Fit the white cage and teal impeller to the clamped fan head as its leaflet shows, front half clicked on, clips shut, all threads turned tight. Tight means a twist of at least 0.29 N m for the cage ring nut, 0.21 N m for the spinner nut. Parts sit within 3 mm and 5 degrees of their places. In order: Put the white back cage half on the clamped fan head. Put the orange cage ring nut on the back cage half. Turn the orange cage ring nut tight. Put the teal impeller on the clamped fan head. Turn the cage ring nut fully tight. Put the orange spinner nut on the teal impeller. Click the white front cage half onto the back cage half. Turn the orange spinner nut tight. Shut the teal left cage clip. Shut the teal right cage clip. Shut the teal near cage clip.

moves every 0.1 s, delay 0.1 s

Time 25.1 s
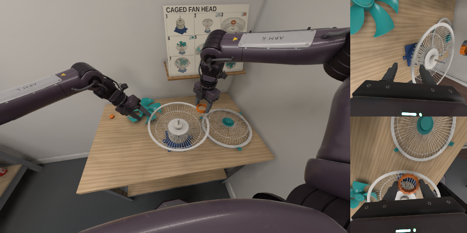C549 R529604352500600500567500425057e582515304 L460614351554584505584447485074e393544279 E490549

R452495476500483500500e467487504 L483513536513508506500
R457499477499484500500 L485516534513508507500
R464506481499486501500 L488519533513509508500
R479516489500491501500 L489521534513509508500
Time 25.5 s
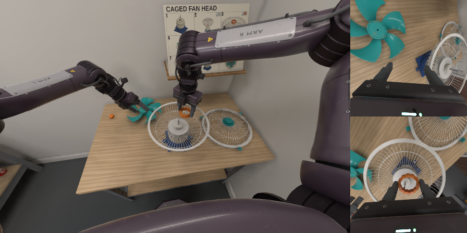C549 R509603343501600500583499445057e570511306 L453620367547587515585460465086e401543285 E490549

R493524495500496501500 L490522534513508508500
R500527498 L491522532513508508500
R501524499 L491522531512508508500
R501515499e498513507 L491521531512508508500
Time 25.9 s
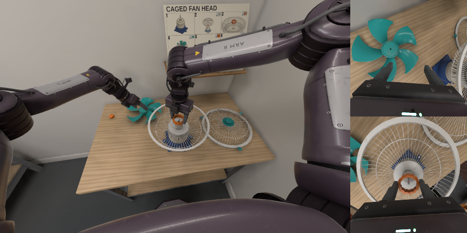C549 R505613341500600500586500450057e568516309 L448630382539588525583478448086e410548291 E490549

R501506499 L491521528512508508500
R501501499 L494519521510507508500
L497517514507505506500
L500511506505503503500
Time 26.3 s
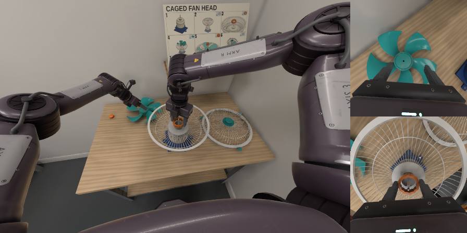C549 R505616341500600500586500450057e568518310 L444639393533588534577496437086e419554295 E490549

L500505501
L500500499501500501500
hold
hold
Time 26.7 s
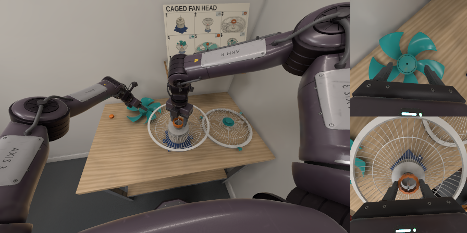C549 R505616341500600500586500450057e568518310 L444641395531588537576500435086e420555295 E490549

hold
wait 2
L500499497
hold
hold
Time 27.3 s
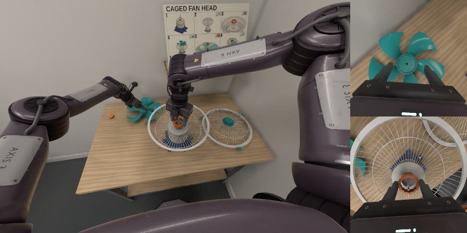C549 R505616341500600500586500450057e568518310 L444641395531588537576500435086e420555295 E490549

hold
R501500499 L500509500
R501501500501499499500 L500519503500499500500
R501504500 L502522503
R500507500500500500500 L502517501500499500460
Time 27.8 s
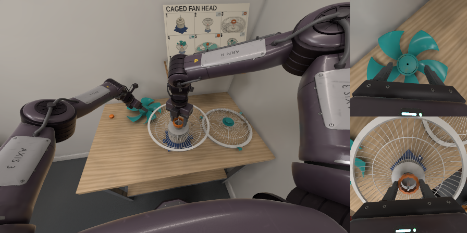C549 R505616341501600501587500450057e568518310 L444647397531588537576500436086e426562296 E490549

R500509499 L502510499500500500460
R500509498 L501504497500500500460
hold
hold
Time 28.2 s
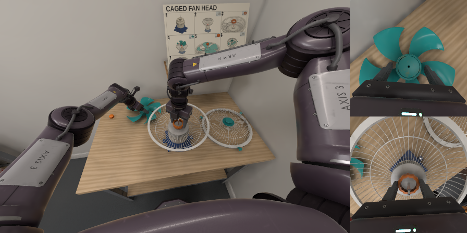C549 R505620341500600500587500450057e567520311 L444651398531588536577499436085e430565297 E490549

L500499496501500500460
L500499497501500500460
L500499497500500501490
L500499496500500501490
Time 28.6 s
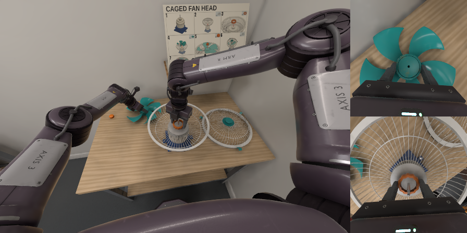C549 R505620341500600500587500450057e567520311 L444651398531588537577500436065e430565297 E490549

L501499496500500500490
hold
hold
hold
